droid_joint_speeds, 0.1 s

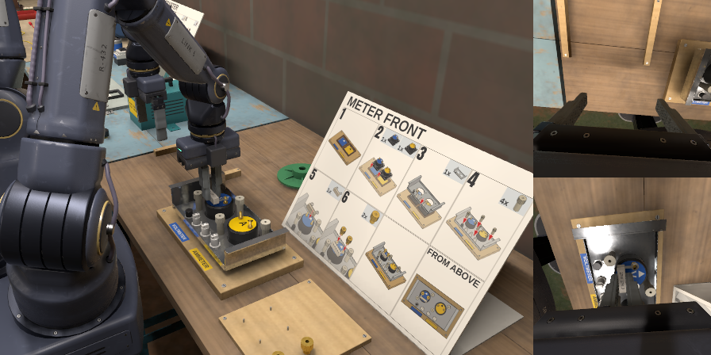R joints -60 44 -32 110 8 42 -62, 366 7 87, 0 0 -100, 100 -1 0, 11. L joints -16 6 -14 124 -24 53 17, 335 238 151, 1 0 -100, 1 -100 0, 110. Torso joints 472. Base. Camera 15 -777 595, 45 74 -49, 85 -52 0

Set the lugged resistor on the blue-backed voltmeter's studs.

[0.03, 0.06, 0.03, 0.01, 0.02, -0.07, 0.00, 1.00, 0.00, 0.00, 0.00, 0.00, 0.00, 0.00, 0.00, 0.00, 0.000, 0.000, 0.000, 0.00]
